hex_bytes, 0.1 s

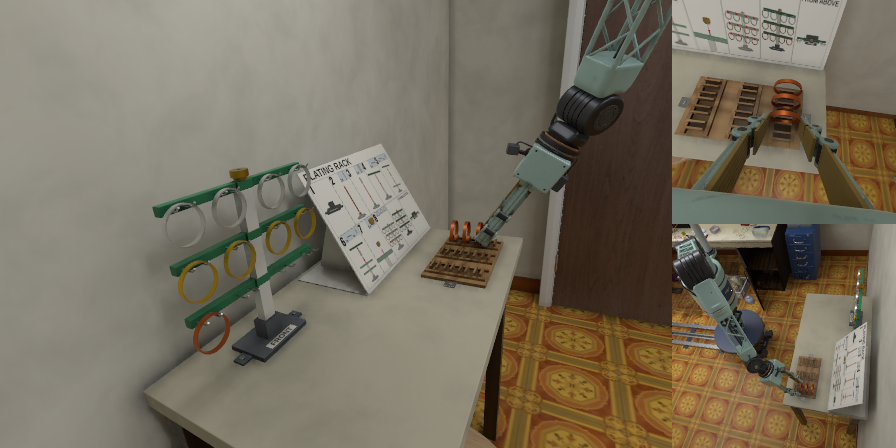R 357 355 851, -45 85 28, 53 0 85, 59. Camera 404, -3 33 94, 99 10 0

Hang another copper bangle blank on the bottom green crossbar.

85280177E800800800B84
